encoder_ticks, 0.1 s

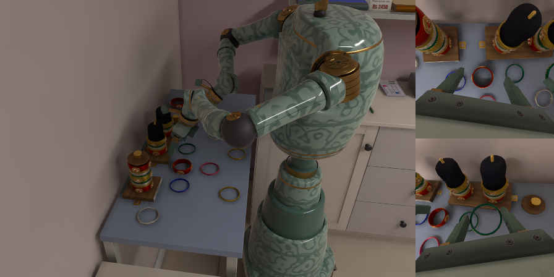R joints 62 42 -100 123 31 -88 -64, 443 -134 99, 72 10 -68, 14 -99 0, 70. L joints 78 25 -97 97 80 -78 -106, 492 52 110, 32 -15 -94, -46 -89 -1, 89. Torso joints 445. Base. Camera 452 1112 896, -5 -81 -58, -100 7 0
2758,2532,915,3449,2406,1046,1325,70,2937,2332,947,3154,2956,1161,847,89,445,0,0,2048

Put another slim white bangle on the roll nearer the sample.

2792,2484,954,3444,2496,990,1320,60,2955,2405,950,3161,3043,1145,776,85,445,0,0,2048
